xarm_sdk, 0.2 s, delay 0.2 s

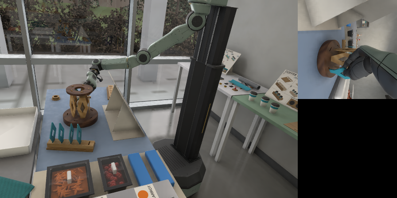R 751 -232 886, 77 9 -63, -1 99 12, 0, tips 19 48 149, 30 66 150, 7 66 150, -14 52 67. Base. Camera 1070 973 1486, -52 -73 -44, -84 54 11
arm.set_servo_cartesian([751.5, -232.4, 885.8, 169.5, 49.8, 172.7])
arm.set_gripper_position(0)
arm.move_thumb(18.9, 48.1, 148.5)
arm.move_index(30.3, 65.7, 149.6)
arm.move_middle(7.3, 65.8, 149.6)
arm.move_ring(-14.2, 52.2, 67.5)
base.move(0.0, 0.0, 0.0)

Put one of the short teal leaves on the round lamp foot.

arm.set_servo_cartesian([750.3, -226.1, 876.1, 169.8, 50.3, 172.5])
arm.set_gripper_position(1)
arm.move_thumb(20.2, 65.3, 142.4)
arm.move_index(28.6, 57.0, 146.5)
arm.move_middle(6.9, 57.0, 145.0)
arm.move_ring(-14.3, 52.3, 67.5)
